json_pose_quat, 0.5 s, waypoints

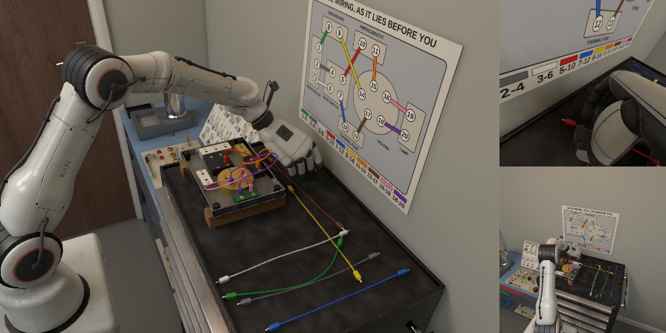R 777 146 19, 32 12 -94, 42 -90 3, 8, tips 24 46 155, 25 88 157, 9 62 106, -14 57 94, -30 55 85. Base. Camera 238 -651 740, 34 72 -60, 91 -42 0
{"arm": {"position": [0.777, 0.146, 0.019], "rotation": [0.023, -0.960, -0.217, -0.174], "gripper": 0.008, "thumb": [0.024, 0.046, 0.155], "index": [0.025, 0.088, 0.157], "middle": [0.009, 0.062, 0.106], "ring": [-0.014, 0.057, 0.094], "little": [-0.030, 0.055, 0.085]}, "base": [0.000, 0.000, 0.000]}

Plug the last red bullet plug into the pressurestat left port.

{"arm": {"position": [0.795, 0.153, -0.005], "rotation": [0.019, -0.962, -0.210, -0.172], "gripper": 0.000, "thumb": [0.025, 0.053, 0.153], "index": [0.026, 0.081, 0.155], "middle": [0.009, 0.062, 0.100], "ring": [-0.014, 0.057, 0.088], "little": [-0.030, 0.056, 0.080]}}
